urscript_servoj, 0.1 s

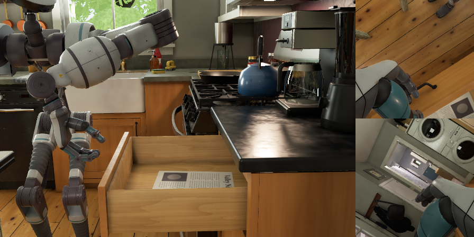R joints 65 42 -24 129 27 -39 122, 738 -84 1143, 37 93 6, 93 -37 3, 119, tips 21 -14 152, 30 130 154, 6 130 155. L joints -42 133 59 114 81 -93 -24, 619 334 861, 0 90 -43, 1 43 90, 28, tips 21 -34 153, 30 -82 155, 6 -82 155. Torso joints 346. Camera 1747 581 1198, -98 1 -22, 2 100 -2
servoj([1.1421, 0.7407, -0.4266, 2.2438, 0.4719, -0.6763, 2.1214]) # right
rq_move(0) # right
set_thumb([0.021, -0.014, 0.152]) # right
set_index([0.030, 0.130, 0.154]) # right
set_middle([0.006, 0.130, 0.155]) # right
servoj([-0.7268, 2.3282, 1.0345, 1.9901, 1.4102, -1.6278, -0.4192]) # left
rq_move(196) # left
set_thumb([0.021, -0.034, 0.153]) # left
set_index([0.030, -0.082, 0.155]) # left
set_middle([0.006, -0.082, 0.155]) # left
set_torso([0.346])

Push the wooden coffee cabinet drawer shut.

servoj([1.1431, 0.7431, -0.4254, 2.2449, 0.4746, -0.6758, 2.1217]) # right
servoj([-0.7804, 2.3415, 1.0178, 1.9745, 1.3596, -1.6024, -0.3964]) # left
set_middle([0.006, -0.081, 0.155]) # left
